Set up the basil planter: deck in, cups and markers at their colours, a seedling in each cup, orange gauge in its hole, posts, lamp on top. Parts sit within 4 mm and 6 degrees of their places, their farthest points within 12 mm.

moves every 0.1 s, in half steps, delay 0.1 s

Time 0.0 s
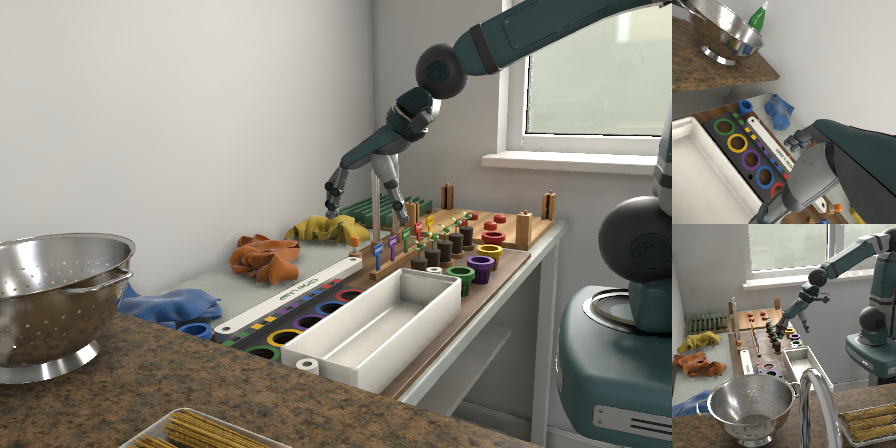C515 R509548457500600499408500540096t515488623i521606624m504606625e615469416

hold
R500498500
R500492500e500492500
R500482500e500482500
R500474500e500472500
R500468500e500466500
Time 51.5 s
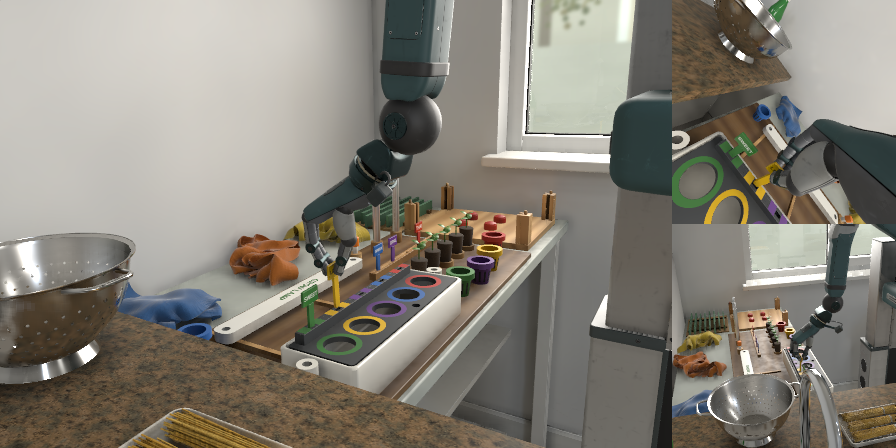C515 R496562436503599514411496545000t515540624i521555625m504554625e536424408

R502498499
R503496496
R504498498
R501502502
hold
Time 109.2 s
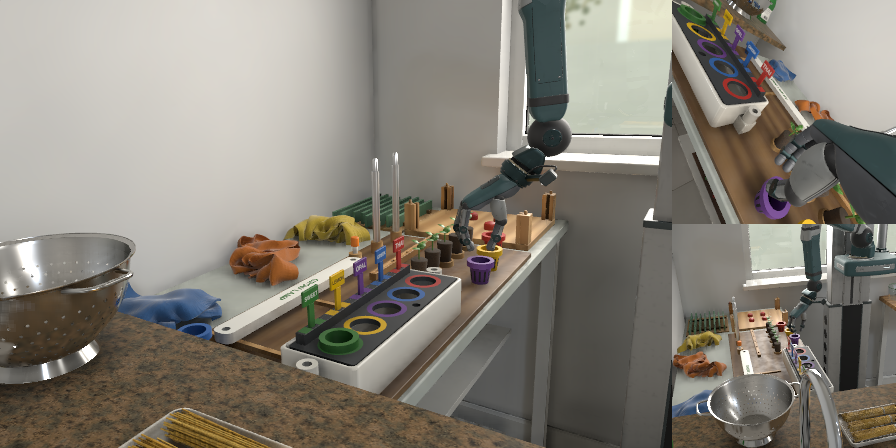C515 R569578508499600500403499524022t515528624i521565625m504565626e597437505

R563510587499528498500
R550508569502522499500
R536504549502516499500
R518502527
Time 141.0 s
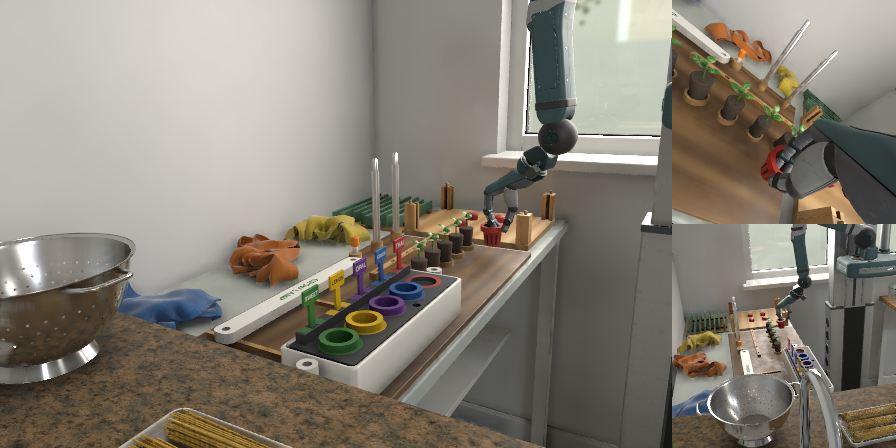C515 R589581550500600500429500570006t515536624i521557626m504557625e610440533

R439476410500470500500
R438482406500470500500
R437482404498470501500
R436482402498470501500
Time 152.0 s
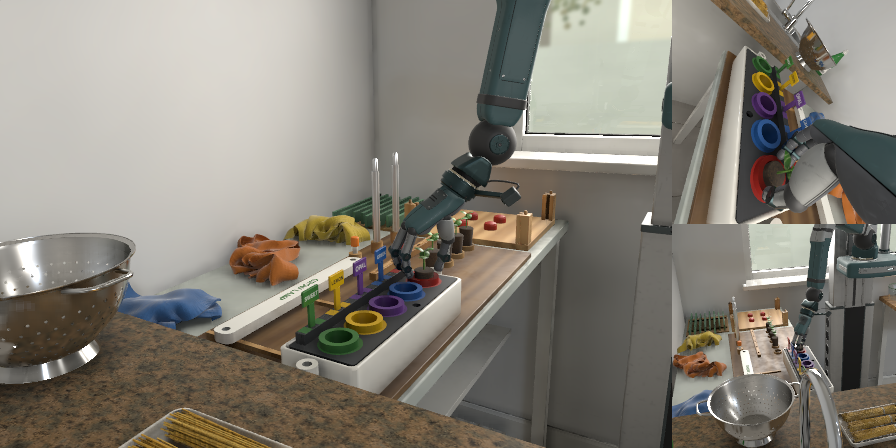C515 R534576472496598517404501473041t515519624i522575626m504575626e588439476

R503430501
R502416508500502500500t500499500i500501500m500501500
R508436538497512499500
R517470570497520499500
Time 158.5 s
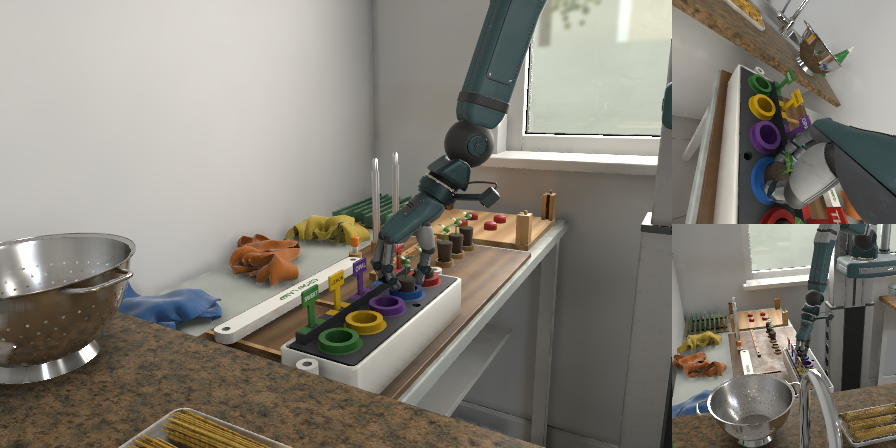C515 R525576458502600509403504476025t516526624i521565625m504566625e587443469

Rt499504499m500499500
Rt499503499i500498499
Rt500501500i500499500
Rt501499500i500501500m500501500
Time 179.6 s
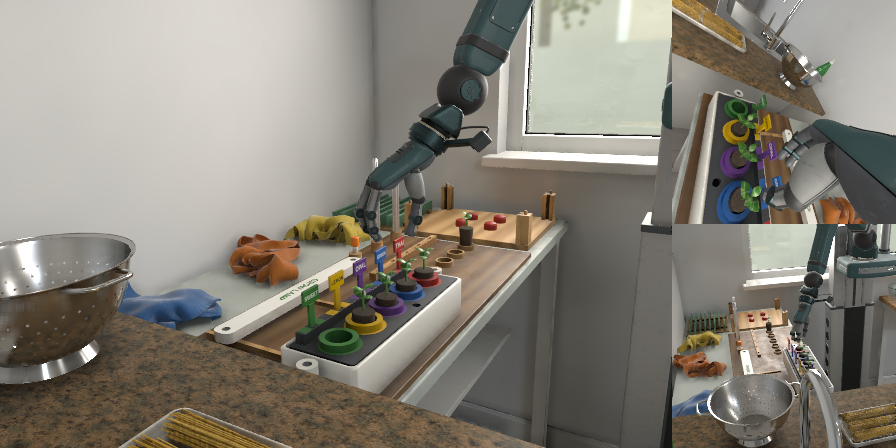C515 R521556460499600507402501479042t515518625i521575625m504575625e595428471

R546516602498522501500
R549516603499524498500
R549516603499524498500
R549514603500524500500
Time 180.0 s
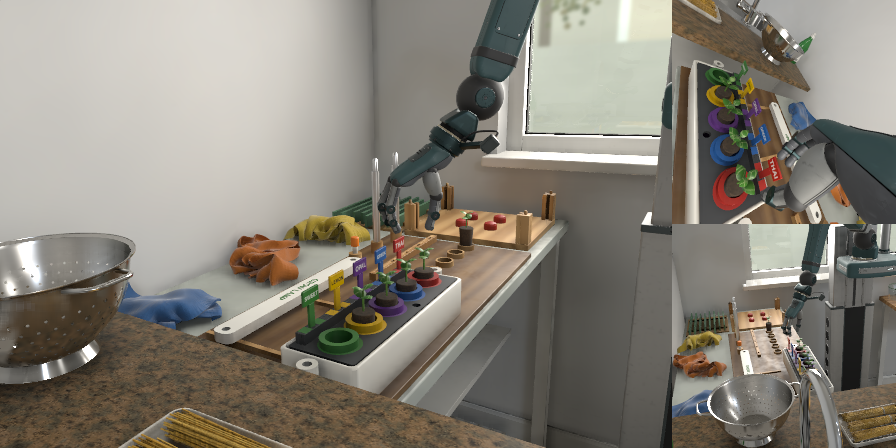C515 R531559480500600505400501496042t515518625i521575625m504575625e596426481

R549514603498526501500
R549514603498526501500
R549516603498528501500
R549516603500528500500
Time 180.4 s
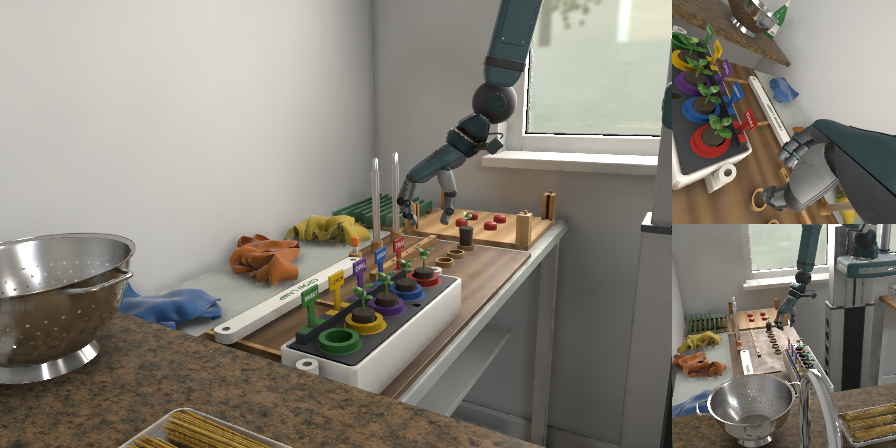C515 R540562498501600504401500512042t515518625i521575625m504575625e598426493

R550516605500528500500
R550516605500528500500
R552516604500528500500
R551514602498528501500
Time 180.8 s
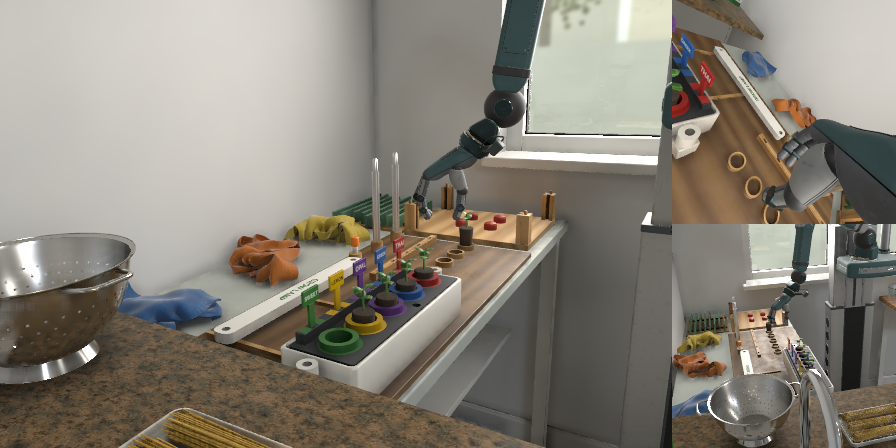C515 R552565522501600503406500535042t515518625i521575625m504575625e600427506

R551514602498530501500
R552516604498528501500
R552516604500528500500
R550514600500528500500
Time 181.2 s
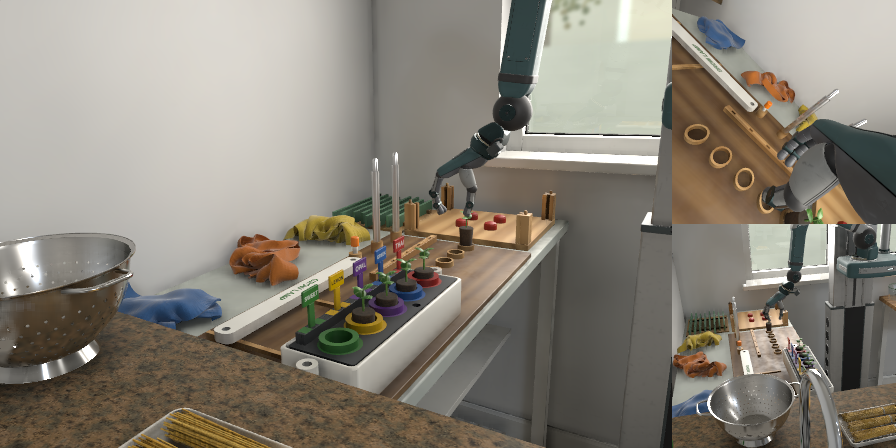C515 R561568540501600501414500552042t515518625i521575625m504575625e605430519

R550514596500526500500
R541512582501522502500
R533508562501516502500
R521504539500510500500
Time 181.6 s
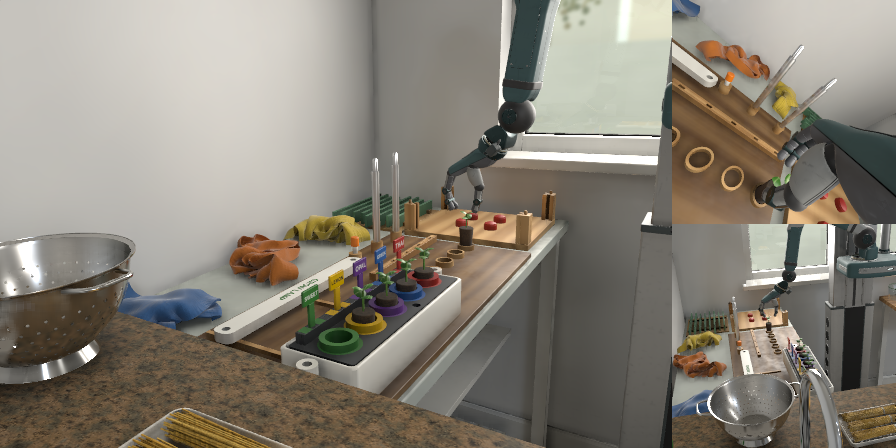C515 R571571560500600500426500567042t515518625i521575625m504575625e611434530

R511502517
R503500505
hold
hold
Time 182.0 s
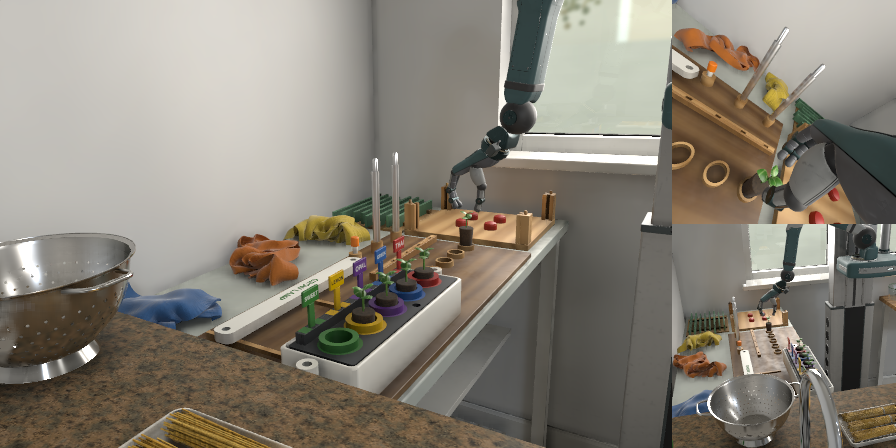C515 R574572567500600500430500572042t515518625i521575625m504575625e613435532

R501520502
R499542503
R499552503
R501550502t500507500i500495500m501495500
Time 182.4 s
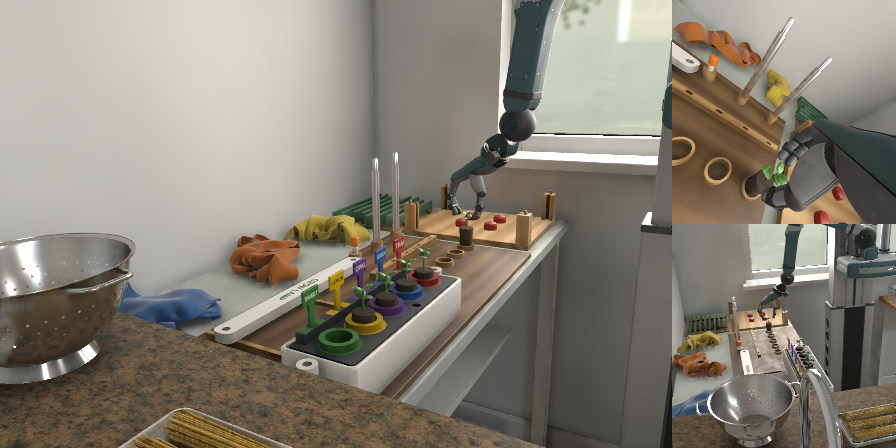C515 R574578568500600500430500572042t515518625i521575625m504575625e612438534

R502542499
R500530500i500495500m500495500
R500516500t500506500i500495500m500495500
Rt500501500i500497500m500495500
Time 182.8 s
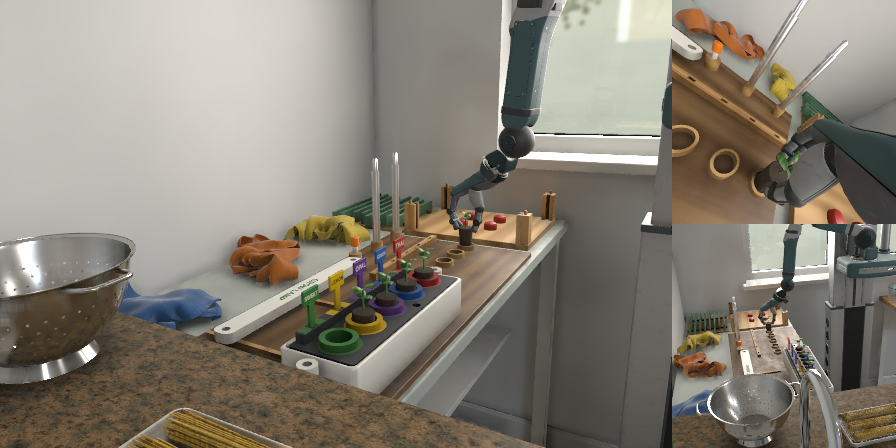C515 R574586568500600500430500572031t515524625i521570626m504570625e609446537

Ri500500499m500498500
Rt501506498i500498499
Rt501509498i500497499m500500499
Ri500496500m500499499
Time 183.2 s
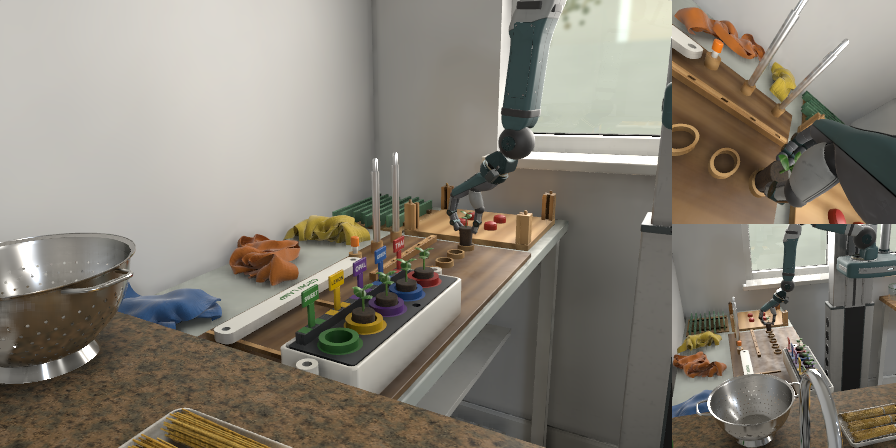C515 R574586568500600500430500572028t515526625i521569625m504568626e609447537

R500496500t500506499m500498499
R500476500t500505499
R499450498
R495420489500498500500
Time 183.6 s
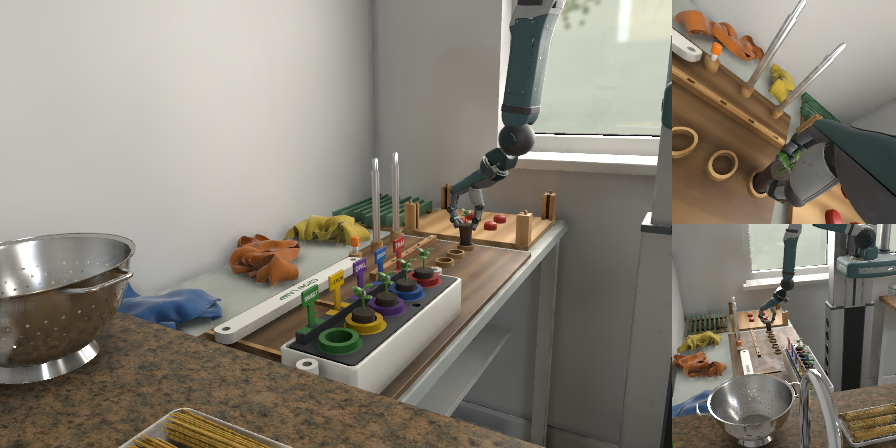C515 R574583568500600500430500572027t515527624i521569626m504568625e610445536

R488406477500494500500
R476412452500488500500
R464432428500482500500
R454456411500478500500
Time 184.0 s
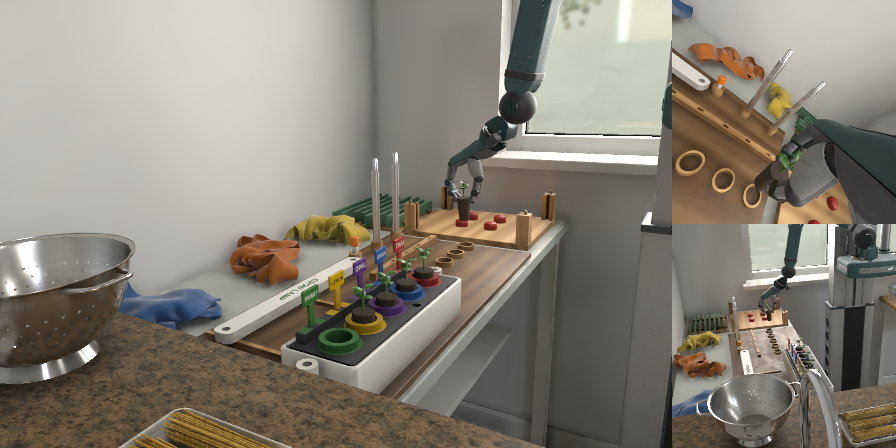C515 R570565561500600500426499567026t515527624i521568626m504568625e613430528

R448472401500476500500
R447480397500474500500
R447482397500474500500
R446482395500474500500
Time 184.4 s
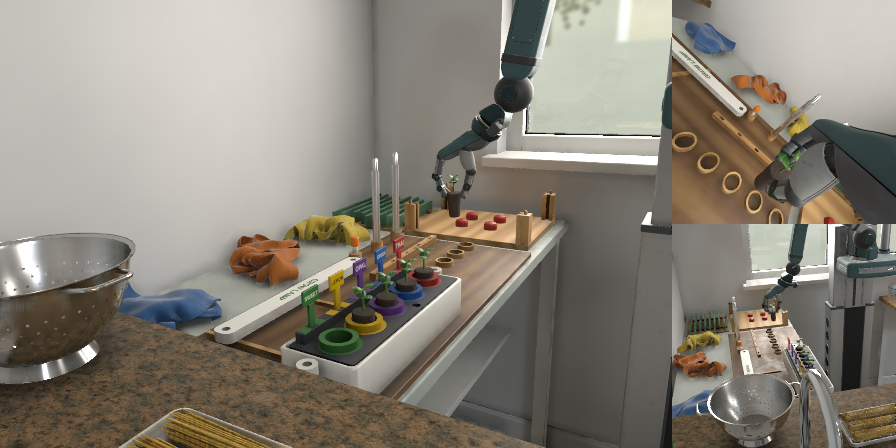C515 R560559541500600501415499553026t515527624i521568626m504568625e610423516

R446482395499474498500
R446482395499474498500
R447482393498474501500
R447482393498474501500
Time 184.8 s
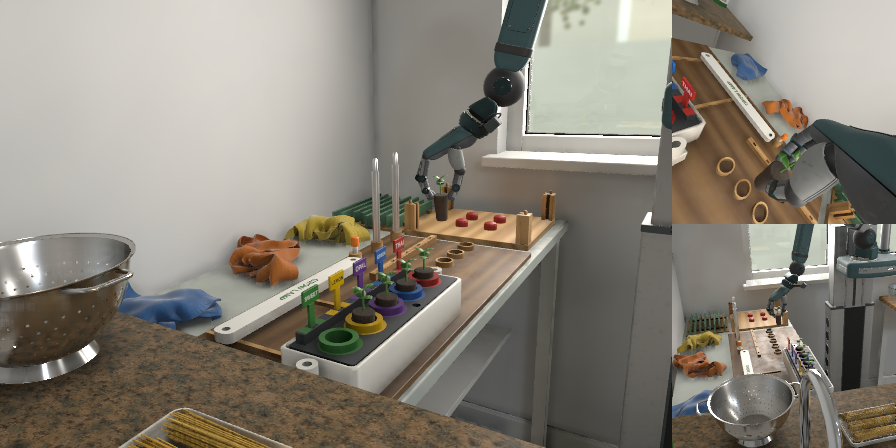C515 R549555520500600500406500535026t515527624i521568626m504568625e606420503

R448480394500474500500
R448480394500474500500
R448482394498476501500
R448482394498478501500
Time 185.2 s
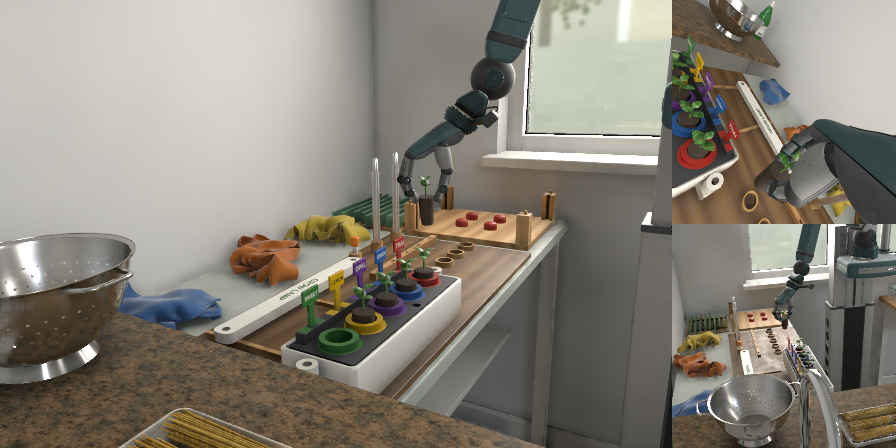C515 R538551498500600501401500517026t515527624i521568625m504568625e604418492

R448482394498478501500
R448482394500478500500
R450482395500478500500
R450480395500480500500
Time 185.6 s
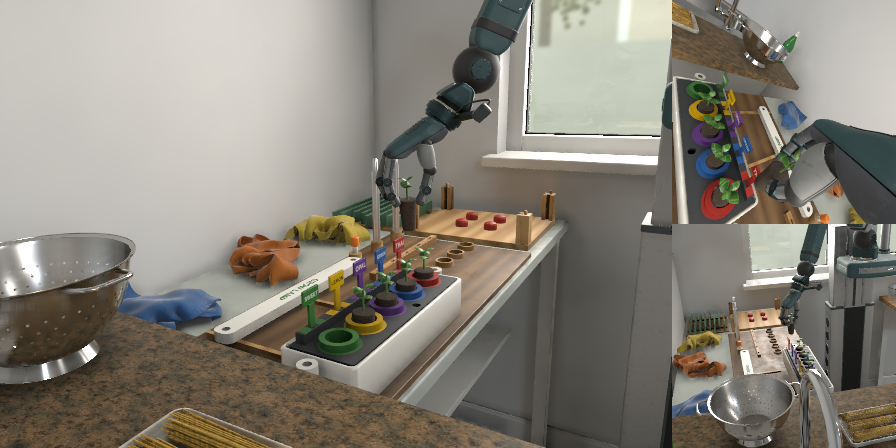C515 R527547477500600500400500500026t515527624i521568625m504568625e602419481

R450480395498480501500
R450480395498482501500
R448482396498482501500
R448482396499482503500
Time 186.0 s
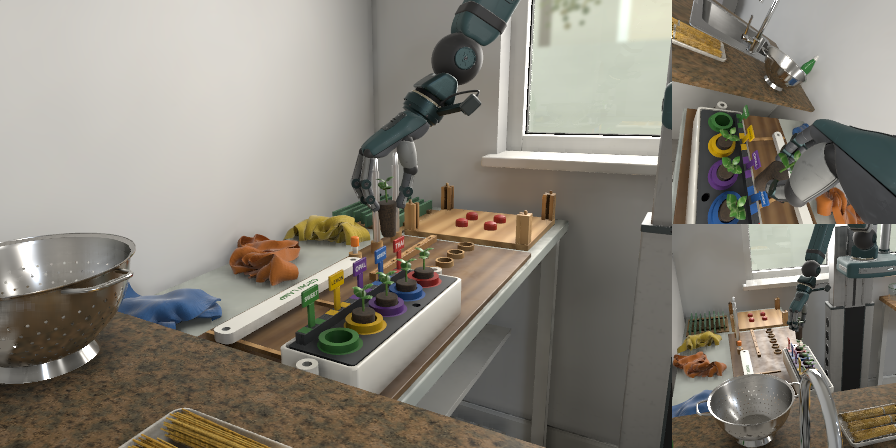C515 R516543455500600500401500486026t515527624i521568625m504568625e600422472

R450484395498484501500
R450490395500484500500
R449504398500486500500
R454532407498488501500
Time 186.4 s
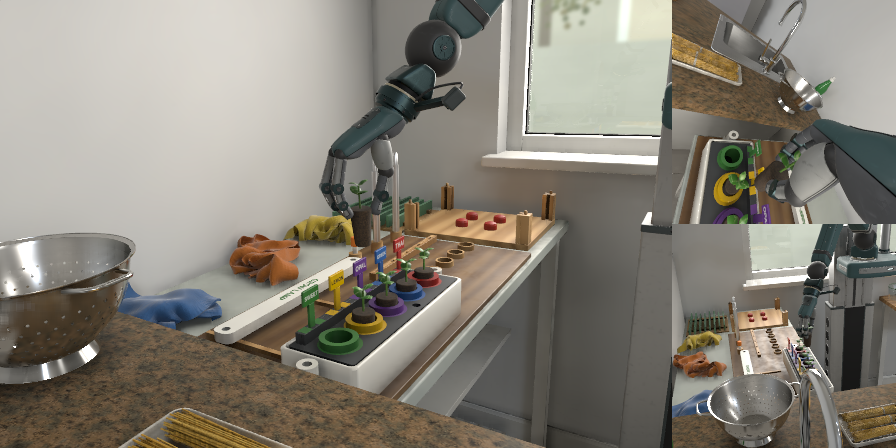C515 R506541434500600501403501474026t515527624i521568625m504568625e597428462

R460558419499490503500
R473580442499492503500
R485590465
R493578486
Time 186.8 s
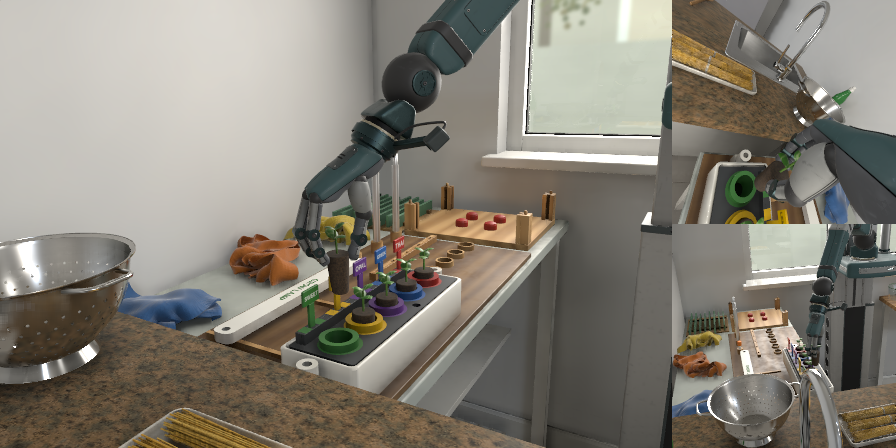C515 R498554419500600500405500467026t515527624i521568625m504568625e590444454

R498556496
R500530500
hold
hold
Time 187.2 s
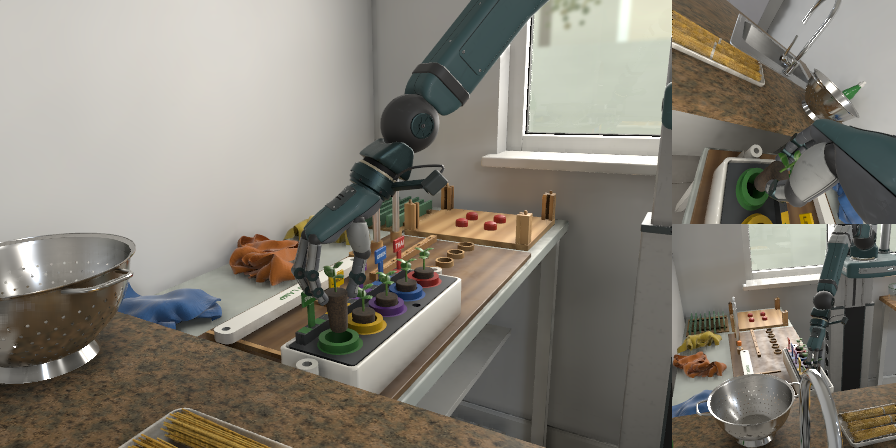C515 R497564417500600500405500468026t515527624i521568625m504568625e587454452

hold
R503508501498502501500i500496499m500498499
R504520503495506503500
R504534503
R501542502498504501500
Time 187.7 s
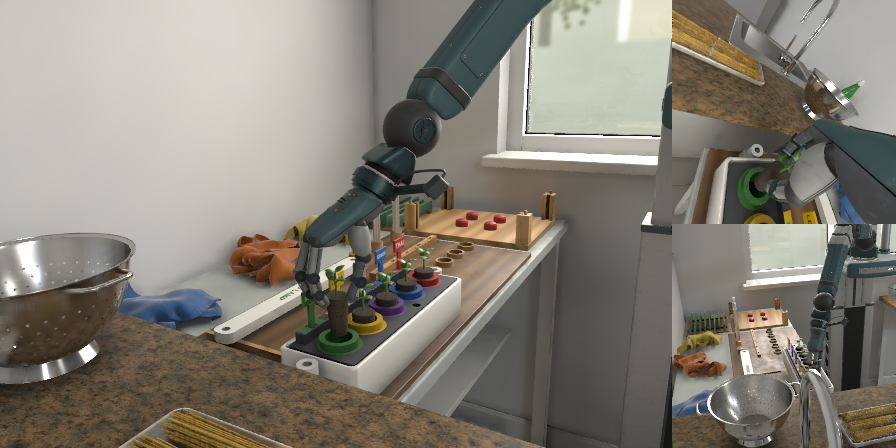C515 R498565418499600499405499469025t515527624i521568625m504568625e587455452

R500540500
R500534500500500500500
R500526500
R501522502
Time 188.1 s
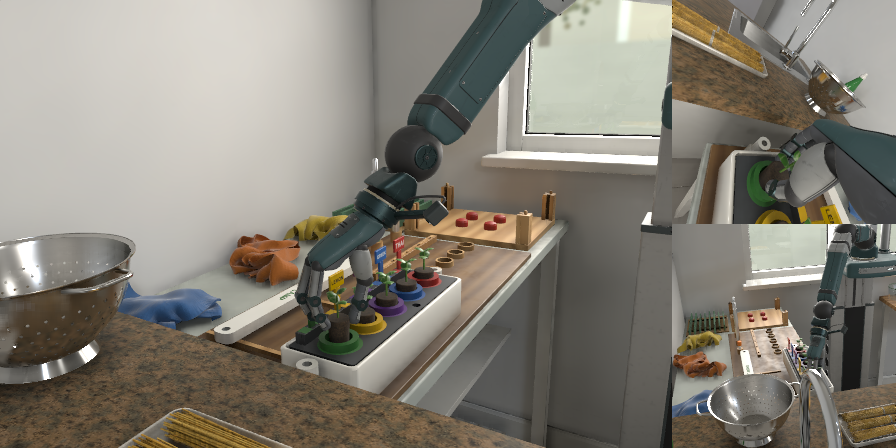C515 R498573418499600497404498471025t515527624i521567625m504567625e585461452

R498510501
hold
hold
hold
Rt500502500i500498500m500499500
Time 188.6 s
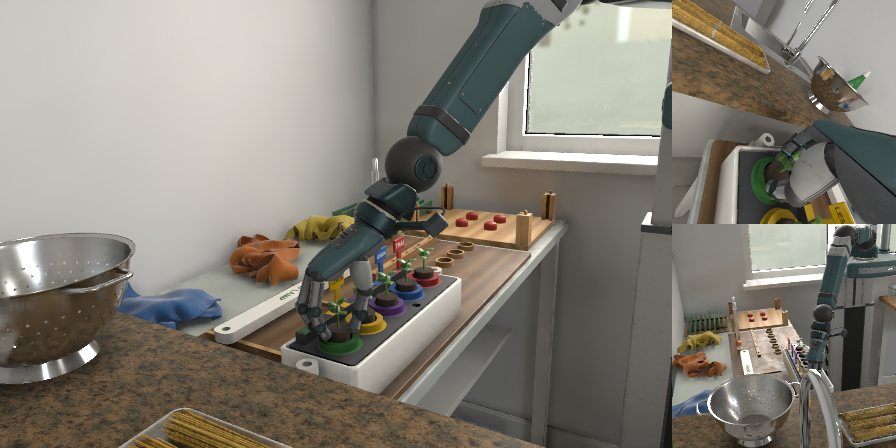C515 R498577418499600497404498471025t515527624i521567625m504567625e585464452

Rt500501500i500499500m500499500
Rt500498500i500502500m500502500
Rt500496500i500505500m500505500
Rt500493500i500507500m500508500
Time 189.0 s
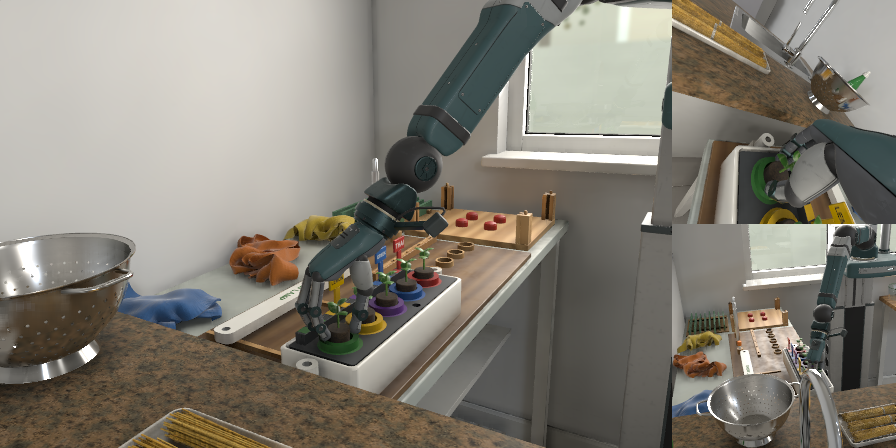C515 R498577418499600497404498471027t515526625i521568625m504568625e585464452

Ri500505500m500505500
hold
hold
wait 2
R500486500
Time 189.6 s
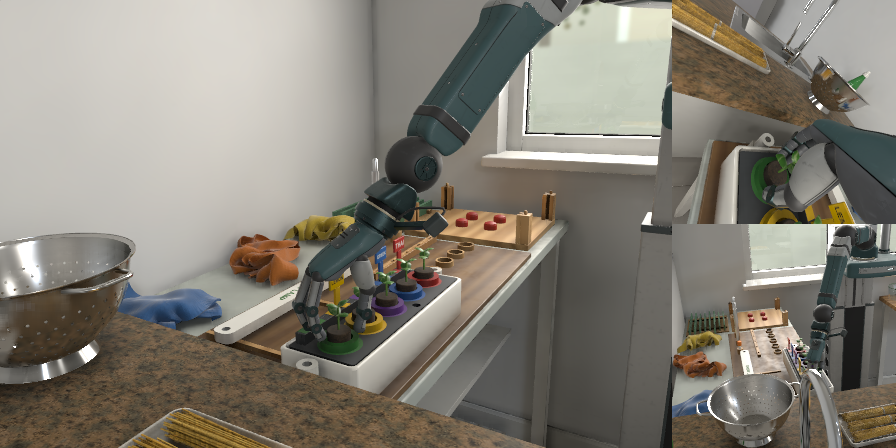C515 R498577418499600497404498471040t515519625i521574625m504574625e585464452

R500464500
R500436500
R501410502
R503406519501500502500t500507500i500495500m500496501
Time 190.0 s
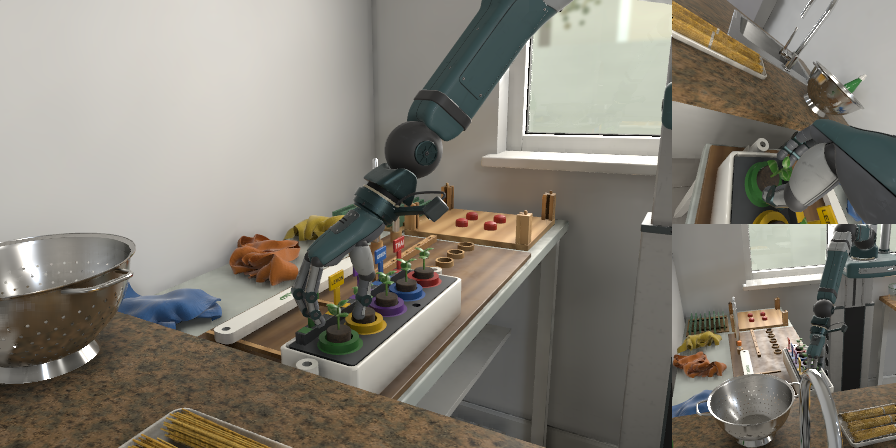C515 R498570418499600497404498471040t515519625i521574625m504574625e586458452

R506422548506498504500
R507456577511496508500i500495500m500495500
R508492597513496509500i500499500m500499500
R509516607514496511500t501506499i500496499m500498499
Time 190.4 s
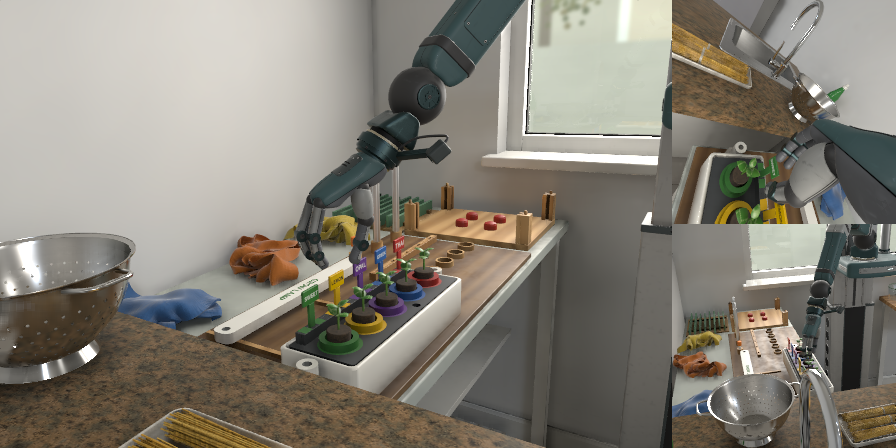C515 R499554427495600501405495469030t515525625i521570625m504570626e590443457

R509522607514496511500t500502500i500498500
R510522609516498510500t501505499i500496500m500498500
R508522610516498510500t500497500i500500501
R508522610518498509500
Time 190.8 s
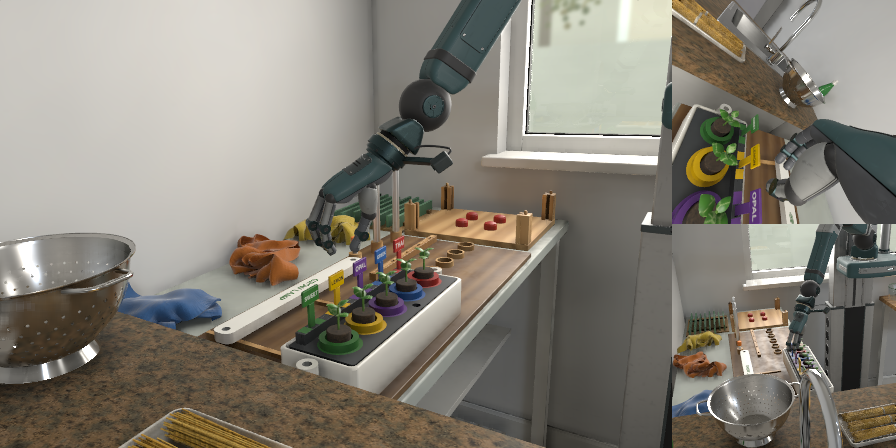C515 R500558450487598511406492466024t515529624i521567625m504568625e589440467

R510522611518498509500i500501500
R510522611520498508500
R508522610520500508500
R508522610520500508500
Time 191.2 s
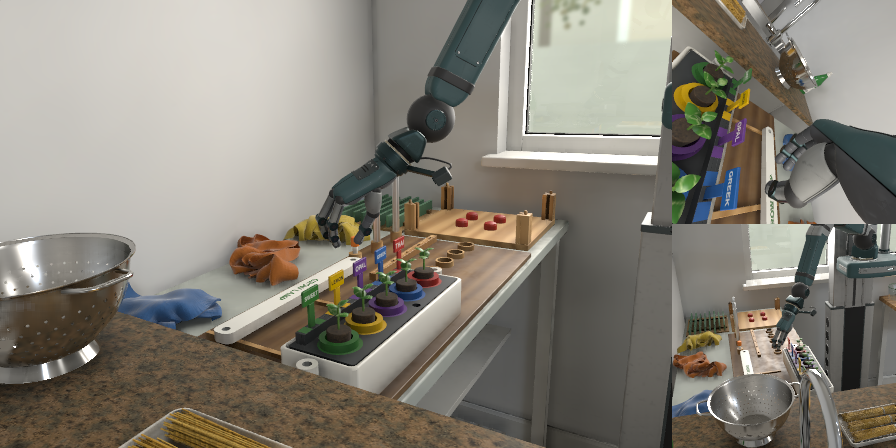C515 R502562473480595524407490464026t515526624i521567626m504568625e587441476

R508522610520500508500
R510522609521500505500
R510522611521502505500
R509522612521502505500
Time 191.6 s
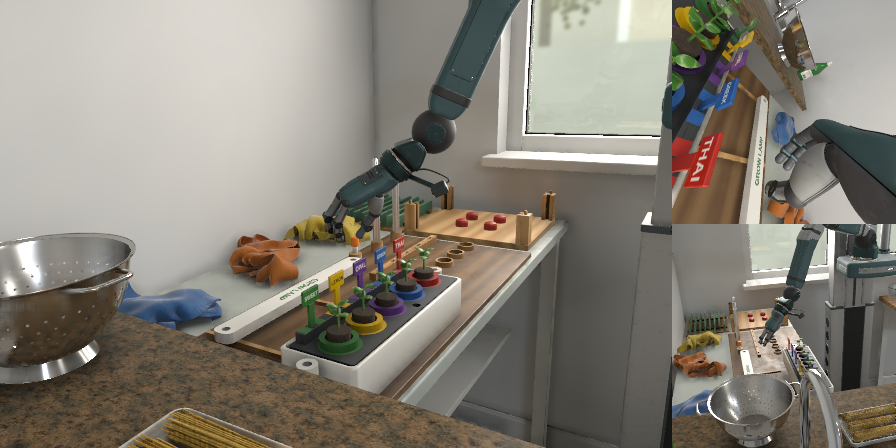C515 R504567496475589537408490462026t515526624i521567625m504568625e586445487

R510524609521502503500
R508522610521502503500
R508522610523502502500
R509522607523502502500
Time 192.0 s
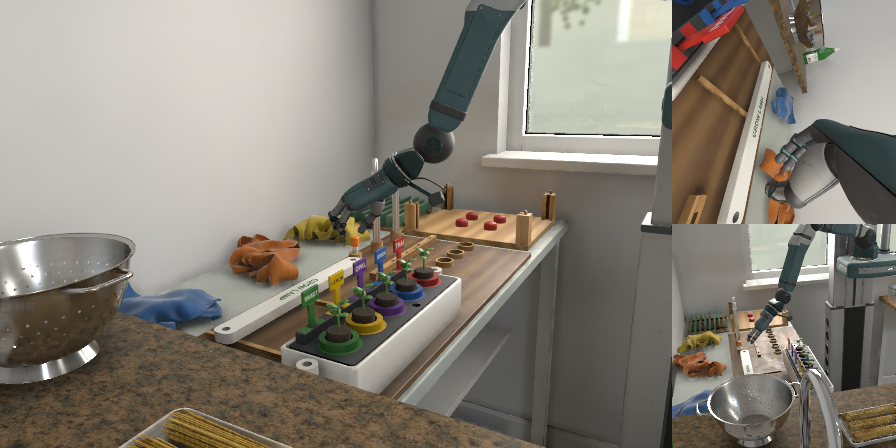C515 R505571519473582551408493462026t515526624i521567625m504568625e586450497

R509522603523502502500
R508520588519502502500
R506514566513502500500
R504506540509500500500
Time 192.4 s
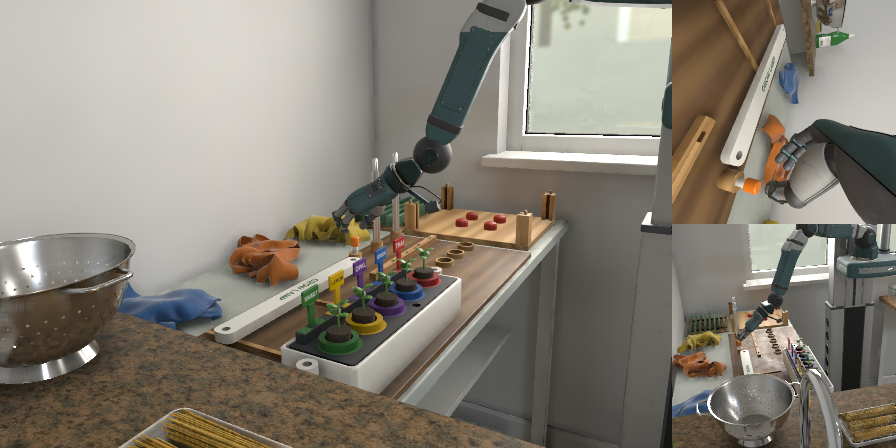C515 R507576541473573563407498462026t515526624i521567625m504568625e586458507

R502502517504500500500
hold
hold
hold
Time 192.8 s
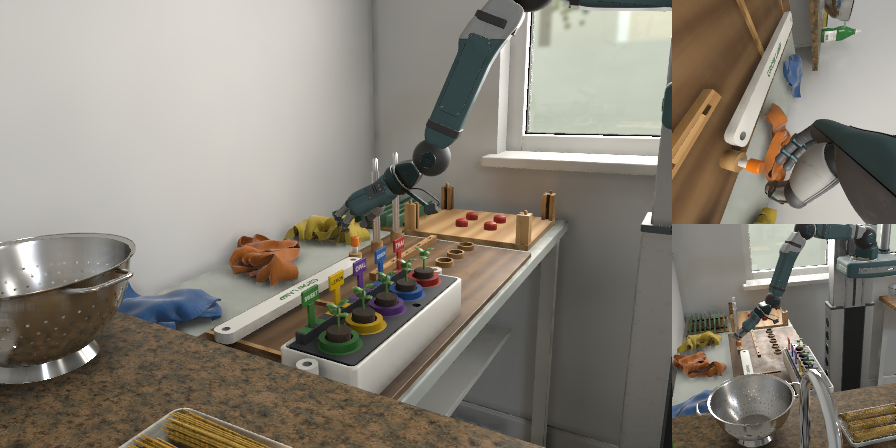C515 R507576546473570566407500462026t515526624i521567625m504568625e587460509

R504514498
R504528496
R503534496
R499532498t500505500i500495500m500495500
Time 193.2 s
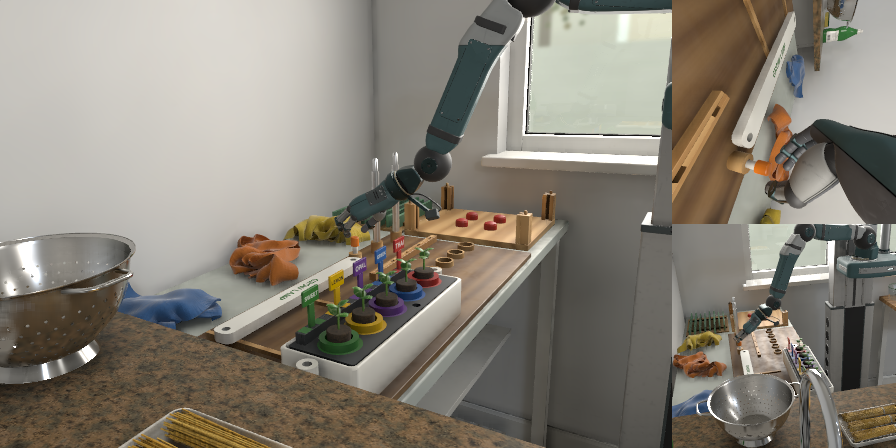C515 R508580546473571566407500462026t515526624i521567625m504568625e586462510

R500526500
R499520498i500494500m500495500
R501512497t500504500i500494500m500495500
Ri500494500m500495500
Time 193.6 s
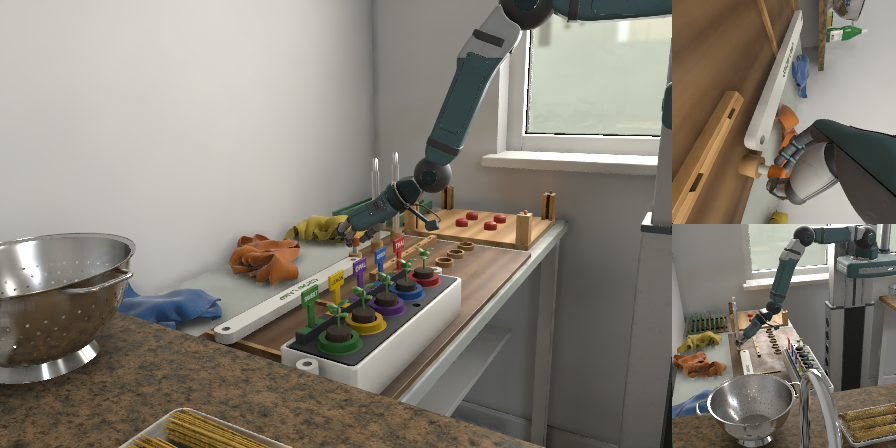C515 R507585546473571566407500462017t515531624i521562626m504563625e586467510

R500500500t500499500i500500499m500495500
Rt500503499i499497499m500499499
Rt501508498i499495498m500499499
Rt501510497i499493498
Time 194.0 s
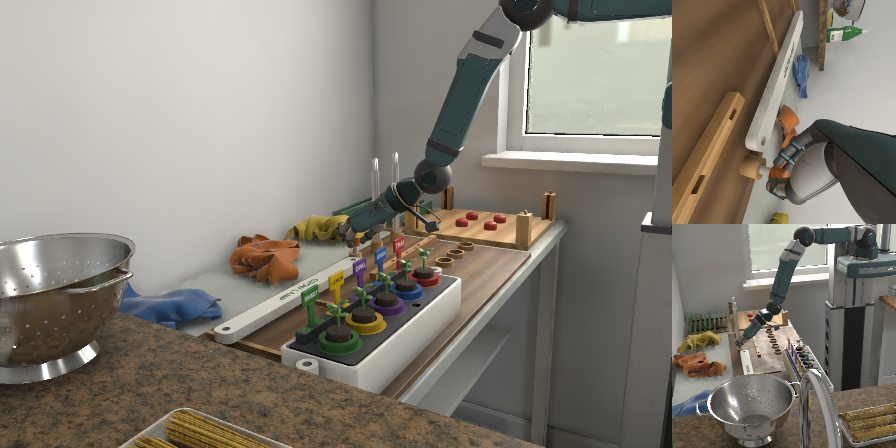C515 R507586545473571566407500462015t515530624i521560626m504560626e586468510

R500496500t500507498i500495498
R500476500t500507498i500494498m500498499
R501454497t500507498
R505432487500498500500
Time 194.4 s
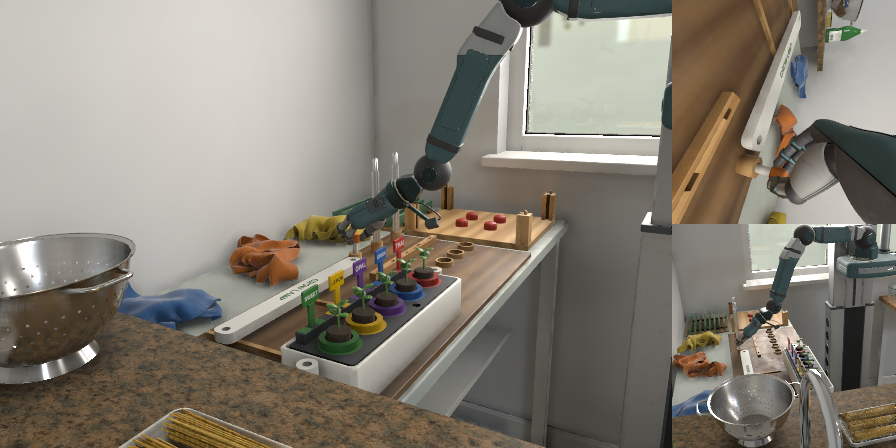C515 R507582545473571566407500462013t515532624i521559625m504560625e586466510

R508420471500496500500t501508498m500497499
R514430444500492500500t501509498
R519450417500488500500i500493498
R522464404499484498500t501510497
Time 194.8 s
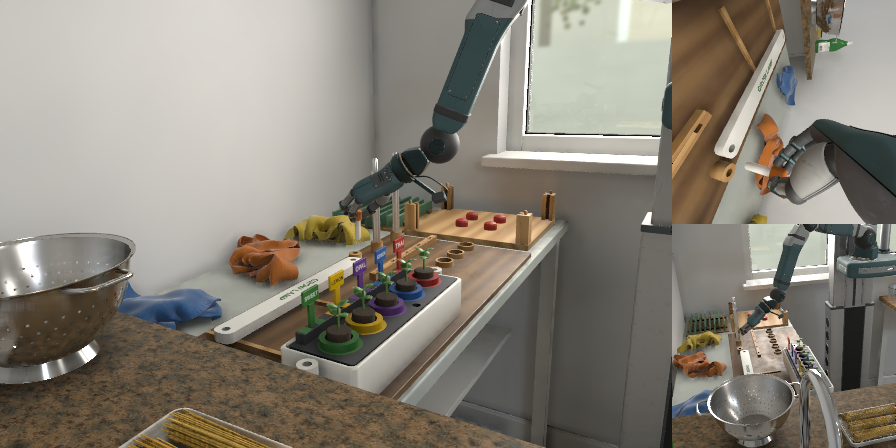C515 R510568536470570564409499458013t515532624i521559625m504560625e588451506

R521466403500484500500m501496498
R523468402500484500500i499493498
R523468402500482500500
R523468402500482500500
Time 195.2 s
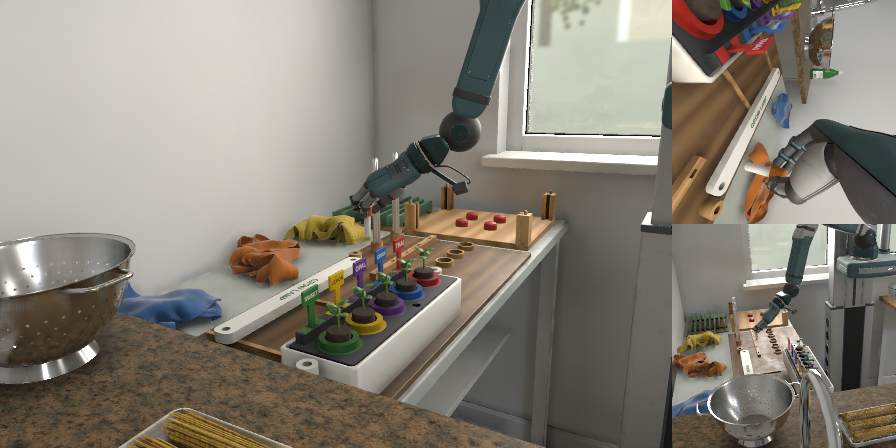C515 R514561516463570560415499448013t515532624i522559625m504560625e589440496

R523468402499482498500
R522468400499482498500
R522468400500480500500
R522468400500480500500
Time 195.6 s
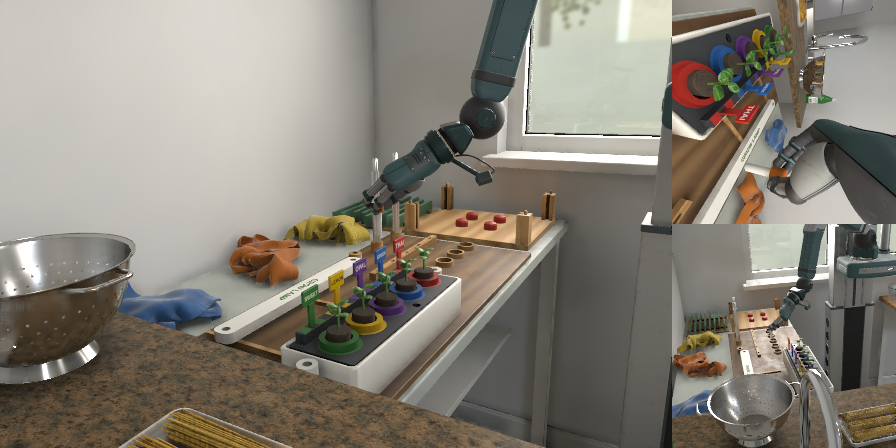C515 R519554495455571555423500437013t515532624i521559626m504560625e593432486

R522468400500480500500
R524470401500480500500
R524472399500480500500
R523480397498480501500
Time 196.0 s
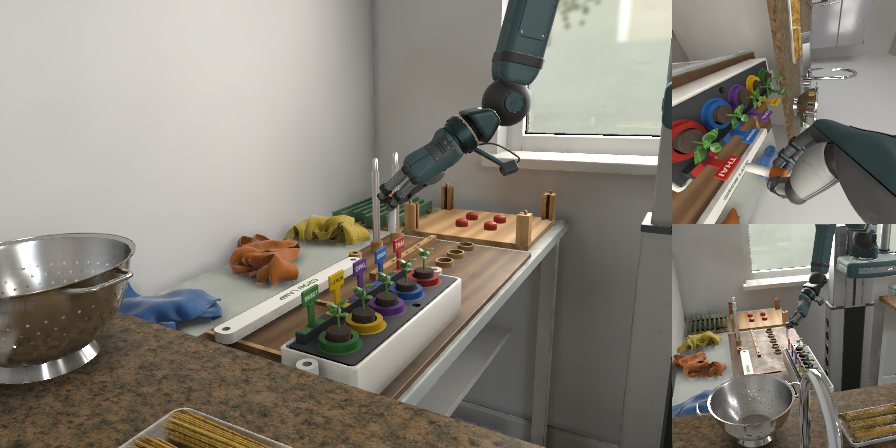C515 R523547474447570548433500426013t515532624i521559626m504560625e597425475

R523494397498480501500
R521522407500480500500
R518552420499482498500
R512574443499488498500
